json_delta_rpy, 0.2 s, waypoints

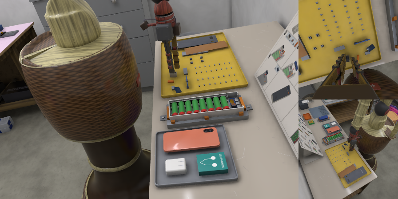R 325 63 814, 0 -1 -100, -18 -98 1, 20. Camera 435 -822 1314, -20 79 -58, 98 11 -19

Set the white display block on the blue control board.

{"arm": {"position": {"x": 0.8, "y": 2.0, "z": -11.9}, "rotation": {"roll": -0.1, "pitch": -0.4, "yaw": 0.5}}}
